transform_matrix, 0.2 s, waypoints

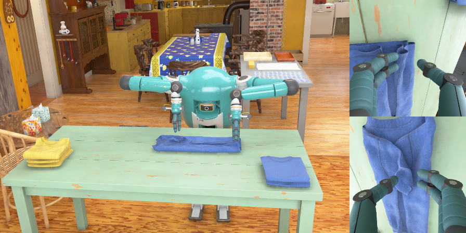R 429 -152 863, 25 0 -97, -97 0 -25, 34, tips 0 -26 146, 12 25 147, -12 25 147. L 496 183 846, 52 1 -86, 86 0 52, 34, tips 0 26 145, 12 -25 147, -12 -25 147. Base. Camera 2314 183 1661, -92 -17 -35, -16 99 -4
right matrix: -0.001 -0.967 0.253 0.429 -1.000 0.001 -0.001 -0.152 0.001 -0.253 -0.967 0.863; gripper: 0.034; thumb: 0.000 -0.026 0.146; index: 0.012 0.025 0.147; middle: -0.012 0.025 0.147
left matrix: -0.004 0.857 0.515 0.496 1.000 0.000 0.008 0.183 0.007 0.515 -0.857 0.846; gripper: 0.034; thumb: 0.000 0.026 0.145; index: 0.012 -0.025 0.147; middle: -0.012 -0.025 0.147
base: 0.000 0.000 0.000

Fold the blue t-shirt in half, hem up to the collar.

right matrix: -0.062 -0.973 0.223 0.422 -0.998 0.064 0.000 -0.154 -0.014 -0.222 -0.975 0.874; gripper: 0.035
left matrix: 0.049 0.879 0.475 0.494 0.998 -0.057 0.002 0.178 0.029 0.474 -0.880 0.857; gripper: 0.035; thumb: 0.000 0.027 0.145; middle: -0.012 -0.026 0.147
